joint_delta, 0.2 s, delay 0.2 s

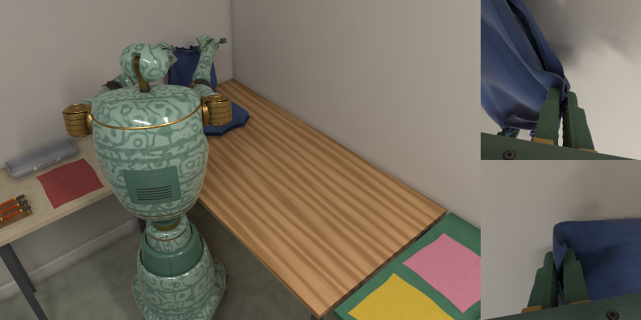R joints 77 -12 35 47 157 55 20, 827 -224 322, 91 13 -40, -30 -45 -84, 7. L joints 82 -7 -59 58 31 -79 23, 727 -54 338, 90 -7 -44, 40 57 72, 6. Torso joints 338. Base. Camera -1227 -188 1245, 77 -8 -64, -12 -99 -2

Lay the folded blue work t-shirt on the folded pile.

R456491499563518533461498 L468502493534484479525501 B500500500
